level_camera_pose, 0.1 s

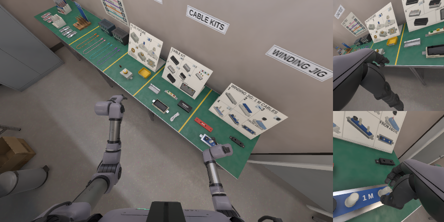R 420 897 46, 4 100 -1, 99 -4 15, 32, tips 15 24 124, 23 70 125, 5 72 125, -12 41 61, -27 38 56. L -309 731 327, 0 100 0, -2 0 -100, 96, tips 15 12 123, 26 -105 124, 5 -106 125, -16 -106 122, -40 -102 103. Base. Camera 968, 0 93 36, 100 0 0
R605724261504600499599496515032t500500500i500500500m500500500r500500500l500500500 L423683332500600500498500400096t500500500i500500500m500500500r500500500l500500500 B500500500

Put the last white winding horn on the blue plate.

R603712261503600499599497515051t500489500i501511500m500510500r500499505l500500503
